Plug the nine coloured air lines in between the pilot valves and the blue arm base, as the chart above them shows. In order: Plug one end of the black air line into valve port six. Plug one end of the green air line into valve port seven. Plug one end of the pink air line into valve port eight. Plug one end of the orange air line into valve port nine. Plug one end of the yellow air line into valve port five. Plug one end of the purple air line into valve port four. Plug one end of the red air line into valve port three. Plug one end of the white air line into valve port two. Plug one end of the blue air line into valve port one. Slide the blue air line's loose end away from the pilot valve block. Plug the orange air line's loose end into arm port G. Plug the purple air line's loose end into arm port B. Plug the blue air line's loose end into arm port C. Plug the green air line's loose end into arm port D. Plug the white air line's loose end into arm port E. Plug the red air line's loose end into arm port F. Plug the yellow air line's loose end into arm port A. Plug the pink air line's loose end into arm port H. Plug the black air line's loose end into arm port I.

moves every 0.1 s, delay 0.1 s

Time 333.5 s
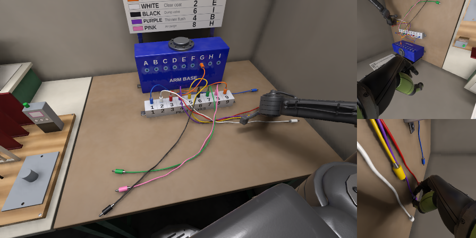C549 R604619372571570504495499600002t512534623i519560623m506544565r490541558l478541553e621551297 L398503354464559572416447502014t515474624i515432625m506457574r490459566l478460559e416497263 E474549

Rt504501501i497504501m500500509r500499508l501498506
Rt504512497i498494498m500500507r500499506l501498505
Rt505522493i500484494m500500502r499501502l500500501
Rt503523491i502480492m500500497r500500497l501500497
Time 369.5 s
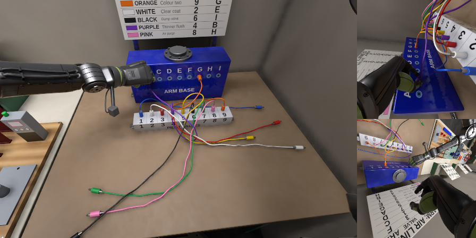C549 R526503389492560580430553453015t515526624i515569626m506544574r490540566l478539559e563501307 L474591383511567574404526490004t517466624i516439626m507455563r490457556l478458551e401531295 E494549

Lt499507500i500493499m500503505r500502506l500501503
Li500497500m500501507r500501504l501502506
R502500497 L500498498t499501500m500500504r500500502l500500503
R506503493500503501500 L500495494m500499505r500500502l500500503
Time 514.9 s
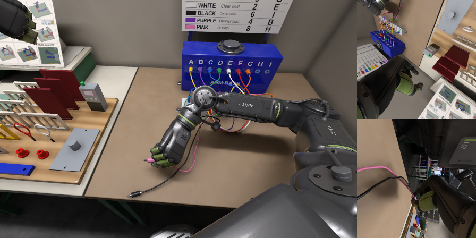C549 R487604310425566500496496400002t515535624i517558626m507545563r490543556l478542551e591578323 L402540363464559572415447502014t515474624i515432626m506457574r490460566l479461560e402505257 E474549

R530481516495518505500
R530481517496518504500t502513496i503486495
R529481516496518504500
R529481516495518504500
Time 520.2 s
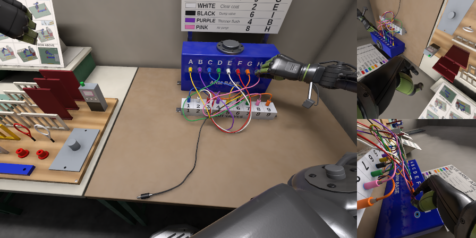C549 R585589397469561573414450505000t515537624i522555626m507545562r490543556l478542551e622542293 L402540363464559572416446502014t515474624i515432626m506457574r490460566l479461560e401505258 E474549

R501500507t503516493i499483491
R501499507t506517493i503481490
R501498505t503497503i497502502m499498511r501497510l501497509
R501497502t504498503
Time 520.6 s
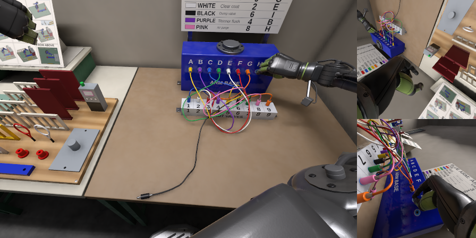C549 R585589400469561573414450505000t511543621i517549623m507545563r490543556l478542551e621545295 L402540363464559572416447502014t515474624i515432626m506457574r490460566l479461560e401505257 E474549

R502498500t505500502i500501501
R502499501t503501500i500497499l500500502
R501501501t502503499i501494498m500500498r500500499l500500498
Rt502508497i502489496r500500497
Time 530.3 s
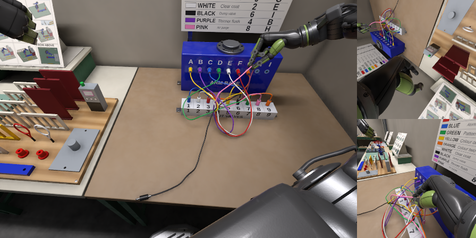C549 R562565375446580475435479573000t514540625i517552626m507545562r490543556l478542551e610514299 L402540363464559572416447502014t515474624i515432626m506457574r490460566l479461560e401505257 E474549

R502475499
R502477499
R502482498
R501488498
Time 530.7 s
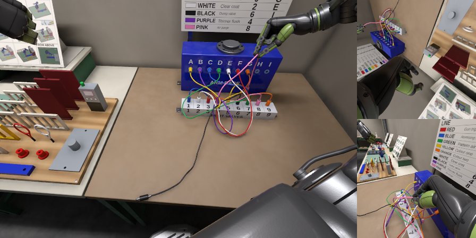C549 R564555375446580475435479573000t514540625i517552626m507545562r490543556l478542551e608510298 L402540363464559572416447502014t515474624i515432626m506457574r490460566l479461560e401505257 E474549

hold
R500497498
hold
hold
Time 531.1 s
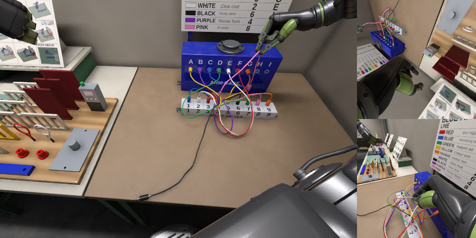C549 R564553375446580474435479573000t514540625i517552626m507545562r490543556l478542551e608509298 L402540363464559572416447502014t515474624i515432626m506457574r490460566l479461560e401505257 E474549

hold
R502496498
R505492498500501500500
R510486498
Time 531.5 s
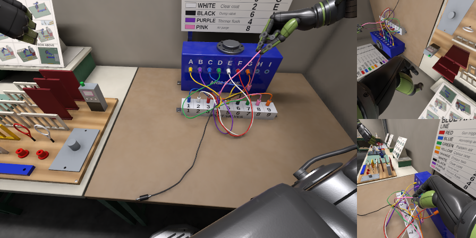C549 R565553375446580474435479573000t514540625i517552626m507545562r490543556l478542551e608509298 L402540363464559572416446502014t515474624i515432626m506457574r490460566l479461560e401505257 E474549

R514482497
R515481495
R514483491
R511488482
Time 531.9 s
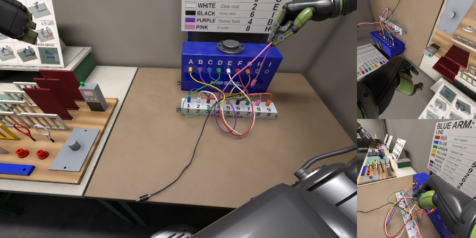C549 R570546374446580475435479573000t514540625i517552626m507545562r490543556l478542551e608508296 L402540363464559572416447502014t515474624i515432626m506457574r490460566l479461560e401505257 E474549

R508493474
R505496468
R503499466
R503500465
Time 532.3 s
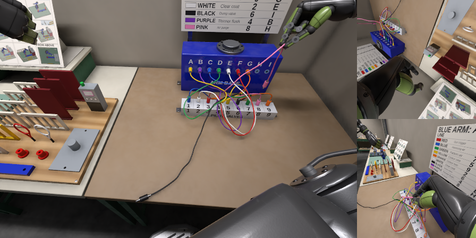C549 R574544363446580475435479573000t514540625i517552626m507545562r490543556l478542551e611505287 L402540363464559572416447502014t515474624i515432626m506457574r490460566l479461560e401505257 E474549

R504501466
R503505467
R502510469
R502516472
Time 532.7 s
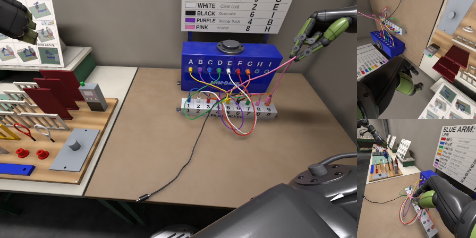C549 R576546349446580475436479574000t514540625i517552626m507545562r490543556l478542551e613503273 L402540363464559572416447502014t515474624i515432626m506457574r490460566l479461560e401505258 E474549

R501520474
R501523475
R501523476
R501522476500499501500
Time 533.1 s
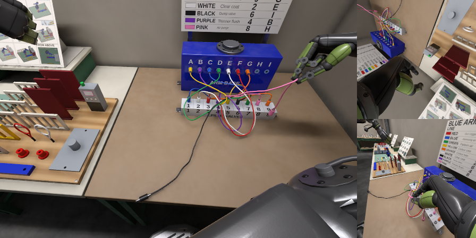C549 R576556339446580475436479574000t514540625i517552626m507545562r490543556l478542551e614503264 L402540363464559572416447502014t515474624i515432626m506457574r490460566l479461560e401505258 E474549

R500520477
R500514483
R500509489500500499500
R500504494
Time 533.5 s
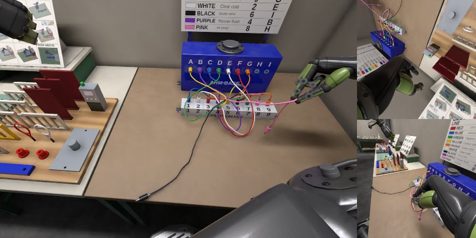C549 R577564331445580475435478573000t514540625i517552626m507545562r490543556l478542551e615505259 L402540363464559572416447502014t515474624i515432626m506457574r490460566l479461560e401505258 E474549

hold
hold
hold
hold
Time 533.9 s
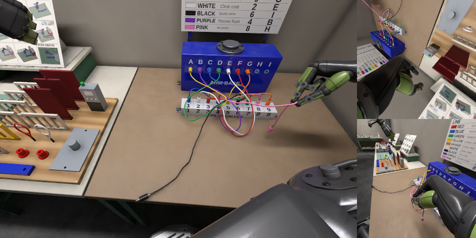C549 R577565330445580475435479573000t514540625i517552626m507545562r490543556l478542551e615505258 L402540363464559572416447502014t515474624i515432626m506457574r490460566l479461560e402505258 E474549

hold
hold
hold
hold
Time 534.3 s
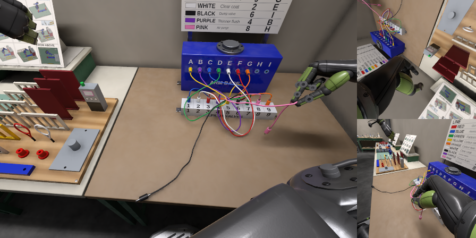C549 R577564330446580475435479573000t514540625i517552626m507545562r490543556l478542551e615505258 L402540363464559572416446502014t515474624i515432626m506457574r490460566l479461560e401505258 E474549

hold
hold
hold
hold
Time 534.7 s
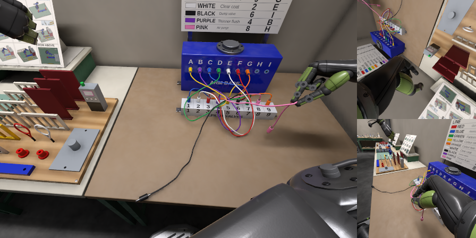C549 R577565330446580475435479573000t514540625i517552626m507545562r490543556l478542551e615505258 L402540363464559572416446502014t515474624i515432626m506457574r490460566l479461560e401505258 E474549

hold
hold
hold
hold
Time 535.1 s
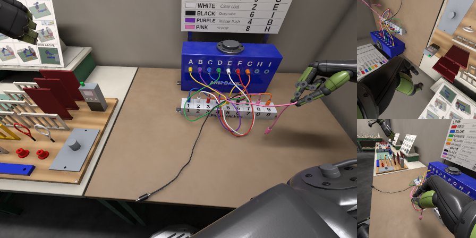C549 R577565330446580475435479573000t514540625i517552626m507545562r490543556l478542551e615505258 L402540363464559572416446502014t515474624i515432626m506457574r490460566l479461560e401505258 E474549

hold
hold
hold
hold
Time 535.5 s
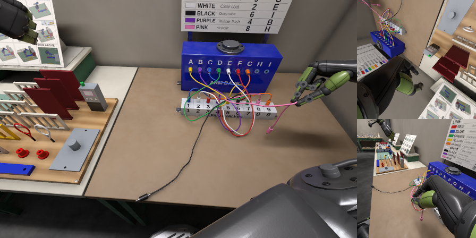C549 R577565330445580475435479573000t514540625i517552626m507545562r490543556l478542551e615505258 L402540363464559572416446502014t515474624i515432626m506457574r490460566l479461560e401505258 E474549

hold
hold
hold
hold
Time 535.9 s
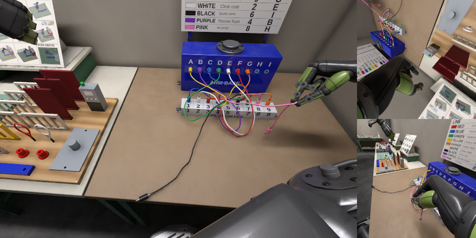C549 R577565330445580475435479573000t514540625i517552626m507545562r490543556l478542551e615505258 L402540363464559572416446502014t515474624i515432626m506457574r490460566l479461560e401505258 E474549

hold
hold
hold
hold
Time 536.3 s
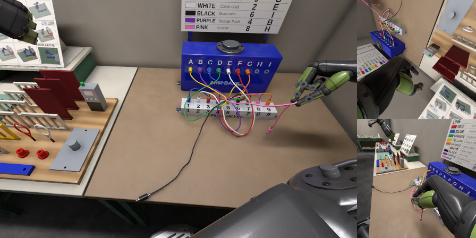C549 R577564330445580475435479573000t514540625i517552626m507545562r490543556l478542551e615505258 L402540363464559572416446502014t515474624i515432626m506457574r490460566l479461560e401505258 E474549

hold
hold
hold
hold
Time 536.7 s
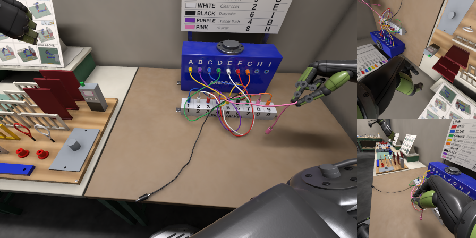C549 R577564330446580475435479573000t514540625i517552626m507545562r490543556l478542551e615505258 L402540363464559572416446502014t515474624i515432626m506457574r490460566l479461560e401505258 E474549

hold
hold
R500502499
R500506499
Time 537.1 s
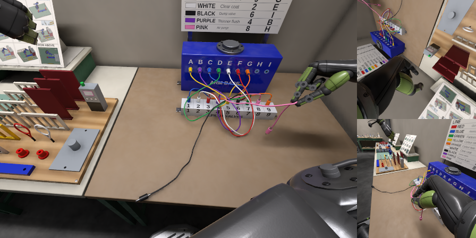C549 R577565330446580475435479573000t514540625i517552626m507545562r490543556l478542551e615505258 L402540363464559572416446502014t515474624i515432626m506457574r490460566l479461560e401505258 E474549

R501512500
R501517500
R502519500
R502519498500499500500
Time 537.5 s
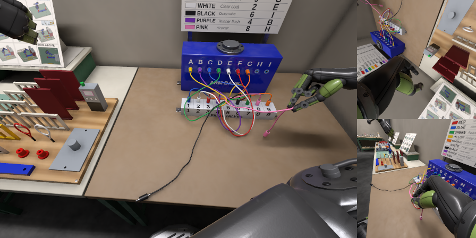C549 R577571331445580475435479573000t514540625i517552626m507545562r490543556l478542551e616507260 L402540363464559572416447502014t515474624i515432626m506457574r490460566l479461560e401505258 E474549

R501518494
R500517490
R500516485
R500515482
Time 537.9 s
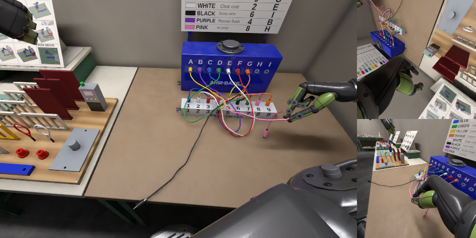C549 R578579328445580474435479573000t514540625i517552626m507545562r490543556l478542551e618510261 L402540363464559572416446502014t515474624i515432626m506457574r490460566l479461560e401505258 E474549

R499515481
R499516482
R499517485e503507495
R499518489e505509498
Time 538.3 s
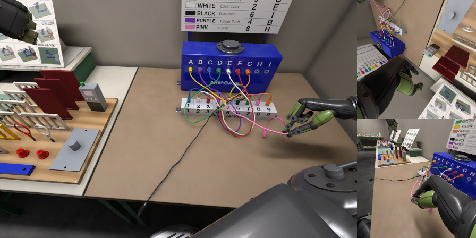C549 R578587321446580475435479573000t514540625i517552626m507545562r490543556l478542551e618511259 L402540363464559572416447502014t515474624i515432626m506457574r490460566l479461560e401505258 E474549

R498520491
R498522492
R498522493
R498519494
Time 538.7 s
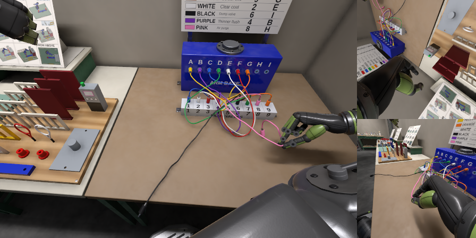C549 R578596318445580474435479573000t514540625i517552626m507545562r490543556l478542551e621515259 L402541363464559572416446502014t515474624i515432626m506457574r490460566l479461560e401505258 E474549

R498514495
R499508496
R499503498
hold
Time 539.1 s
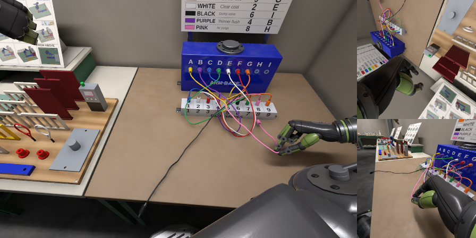C549 R577602316446580474435479573000t514540625i517552626m507545562r490543556l478542551e622518261 L402541363464559572416446502014t515474624i515432626m506457574r490460566l479461560e401505258 E474549

R500499499
hold
hold
hold
hold
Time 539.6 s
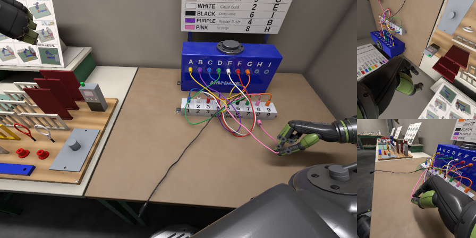C549 R577602316446580474435479573000t514540625i517552626m507545562r490543556l478542551e622518261 L402541363464559572416447502014t515474624i515432626m506457574r490460566l479461560e401505258 E474549

R498501497
R496503496
R494505494
R492508492
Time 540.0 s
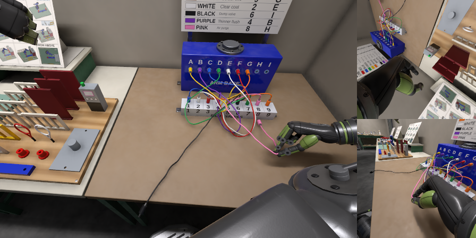C549 R577603316446580474435479573000t514540625i517552626m507545562r490543556l478542551e622518261 L402541363464559572416447502014t515474624i515432626m506457574r490460566l479461560e401505258 E474549

R490510490
R489510489
R489510489
R490511490
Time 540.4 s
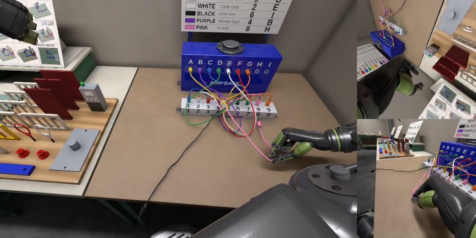C549 R573607312446580474435479573000t514540625i517552626m507545562r490543556l478542551e623520261 L402541363464559572416447502014t515474624i515432626m506457574r490460566l479461560e401505258 E474549

R490510490
R491509491e502507498
R493506493
R496504495t503522491
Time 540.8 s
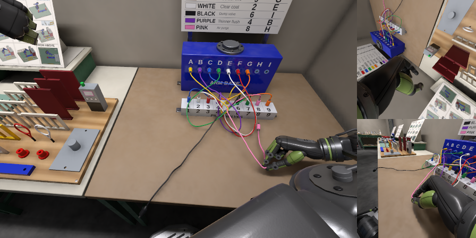C549 R569612309446580474435479573000t514540625i517552626m507545562r490543556l478542551e624522261 L402540363464559572416446502014t515474624i515432626m506457574r490460566l479461560e402505258 E474549

Rt502514494i502487494m500499503r500499502l500499501
R499500498t501498498i500503499m500498507r500499504l500499503
Rt501488499i499515500m500500508r500498508l501497506
Rt500485500i498516500m500500508l501498507
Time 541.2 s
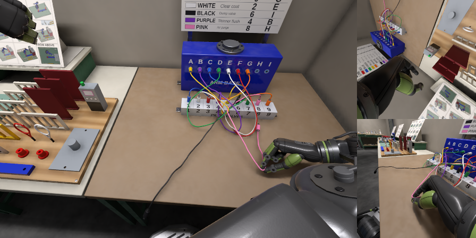C549 R568613308446580474435479573000t515540624i517552625m507544566r490542558l478541552e624523261 L402540363464559572416446502014t515474624i515432626m506457574r490460566l479461560e402505258 E474549

Rt500487501i499514500
Rt500495501i499505500m500499503r500500502
Rt500499500r500500502
R500498500i500499500
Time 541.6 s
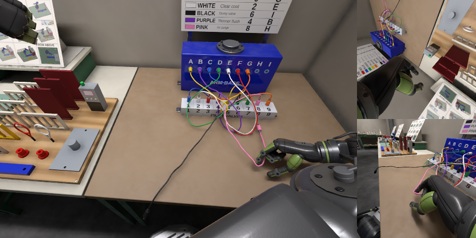C549 R568613308446580474435479573016t515525625i515569625m507544573r490540565l479539559e624523261 L402540363464559572416446502014t515474624i515432626m506457574r490460566l479461560e402505258 E474549

R500495501
R500490502
R501483505
R502477507
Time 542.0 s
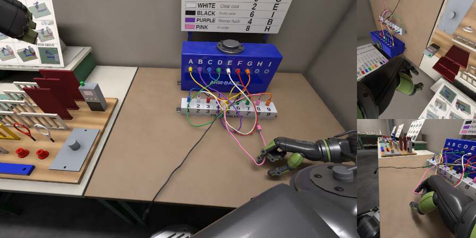C549 R568611308446580474435479573014t515526624i515568625m507543574r490540566l479539559e623521260 L402540363464559572416446502014t515474624i515432626m506457574r490460566l479461560e401505258 E474549

R502474508
R502475508
R501481506
R501487504
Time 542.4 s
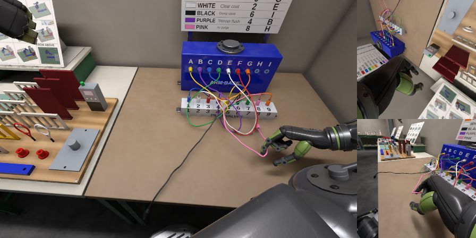C549 R569601312446580474435480573014t515526624i515568625m507543574r490540566l479539559e621515258 L402540363464559572416446502014t515474624i515432626m506457574r490460566l479461560e402505258 E474549

hold
R500497500
hold
hold
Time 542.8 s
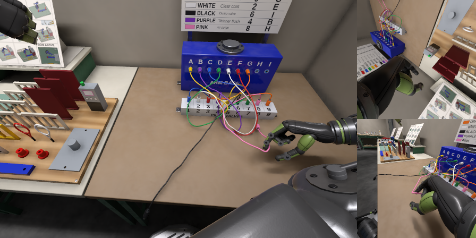C549 R570598313446580474435479573014t515526624i515568625m507543574r490540566l479539559e620514258 L402540363464559572416446502014t515474624i515432626m506457574r490460566l479461560e402505258 E474549

hold
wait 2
R499500500
hold
hold
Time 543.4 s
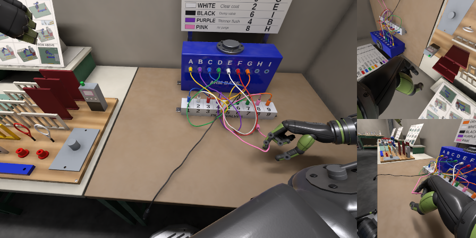C549 R569598313446580474435479573014t515526624i515568625m507543574r490540566l479539559e620514258 L402540363464559572416446502014t515474624i515432626m506457574r490460566l479461560e402505258 E474549

R500499499
hold
hold
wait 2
R499498501503499498500
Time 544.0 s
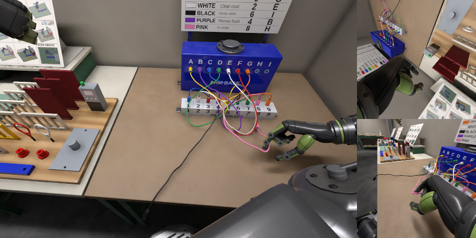C549 R570598313446580474435479573014t515526624i515568625m507543574r490540566l479539559e620514258 L402540363464559572416446502014t515474624i515432626m506457574r490460566l479461560e402505258 E474549

R498498504505498496500
R497497509509497494500e501501497
R496497512512496492500e501502496
R496497514514495490500e500500497
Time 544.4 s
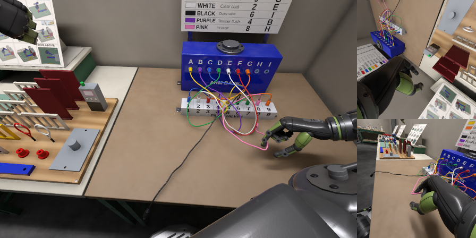C549 R569598317452586481431477569014t515526624i515568625m507543574r490540566l479539559e620514258 L402540363464559572416446502014t515474624i515432626m506457574r490460566l479461560e402505258 E474549

R496497514514495489500e499499498
R497496514514495489500
R498496512515495490500
R500497510515495490500
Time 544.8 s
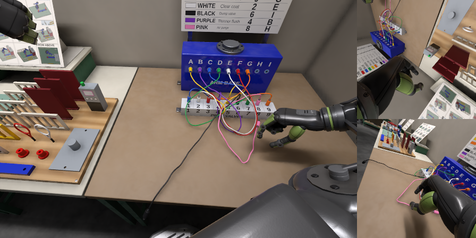C549 R568598323467594496422476558014t515526624i515568625m507543574r490540566l479539559e620514257 L402540363464559572416447502014t515474624i515432626m506457574r490460566l479461560e402505258 E474549

R501496510515495490500
R501496509515495490500
R501497509515495489500
R501497509514495490500
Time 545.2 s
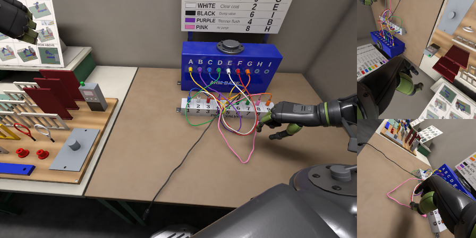C549 R570597329482597516415476547014t515526624i515568625m507543574r490540566l479539559e620514254 L402540363464559572416446502014t515474624i515432626m506457574r490460566l479461560e402505258 E474549

R501497508512495491500
R501498505509497493500
R500499503506498496500
hold
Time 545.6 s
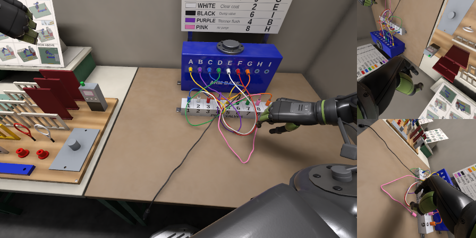C549 R571596333492595530410480538014t515526624i515568625m507543574r490540566l479539559e620513253 L402540363464559572416446502014t515474624i515432626m506457574r490460566l479461560e402505258 E474549

hold
hold
R505497505499501498500
R511496512498502496500
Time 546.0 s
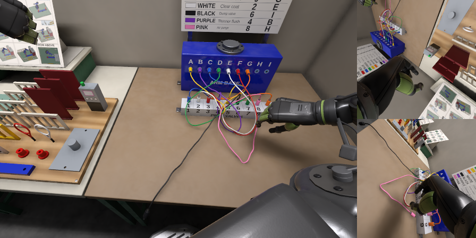C549 R571596333492595531409480537014t515526624i515568625m507543574r490540566l479539559e620514253 L402540363464559572416446502014t515474624i515432626m506457574r490460566l479461560e402505258 E474549

R518498522495504495500
R521502531494505493500
R516511536494505492500
R507521535494505493500
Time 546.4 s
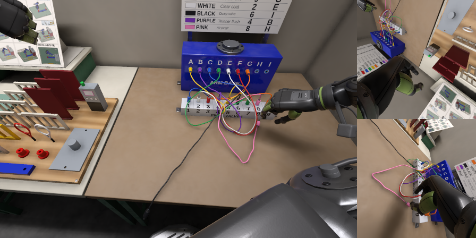C549 R579596344503597524410491544014t515526624i515568625m507543574r490540566l479539559e618509263 L402540363464559572416446502014t515474624i515432626m506457574r490460566l479461560e402505258 E474549

R501527528496504495500
R499527519498503496500
R499520508
R499512501
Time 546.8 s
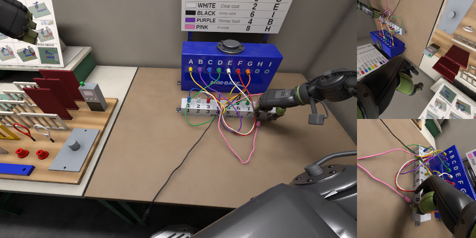C549 R580608354510598518413500548014t515526624i515568625m507543574r490540566l479539559e615510282 L402540363464560572416446502014t515474624i515432626m506457574r490460566l479461560e402505257 E474549

R499505498
hold
R500499499500500500500
hold
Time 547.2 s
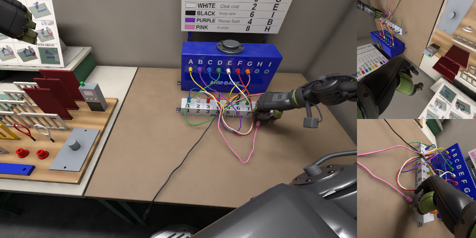C549 R580610355510598518413500549014t515526624i515568625m507543574r490540566l479539559e616513285 L402540363464559572416446502014t515474624i515432626m506457574r490460566l479461560e401505258 E474549

hold
R499500498504500498500
R498502497509500495500
R497505495513500493500
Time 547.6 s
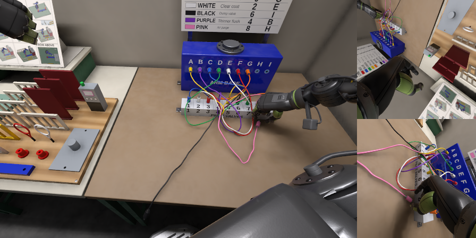C549 R580611355512597522413500549014t515526624i515568625m507543574r490540566l479539559e616513284 L402540363464559572416447502014t515474624i515432626m506457574r490460566l479461560e402505258 E474549

R497506495516500491500
R497508496517499491500
R498508496518499491500e505510500
R498509496518500491500i500499500e504512505
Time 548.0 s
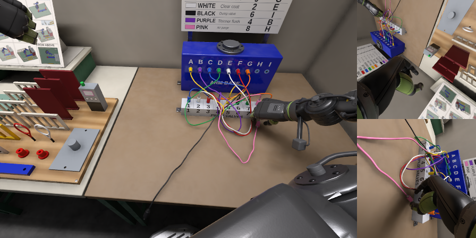C549 R580614355524587543413500548014t515526624i515568625m507543574r490540566l479539559e618514282 L402540363464559572416447502014t515474624i515432626m506457574r490460566l479461560e402505258 E474549

R497509496517500491500e505515508
R498506497514500492500e505515507
R499504498510500494500
R499504498505500497500
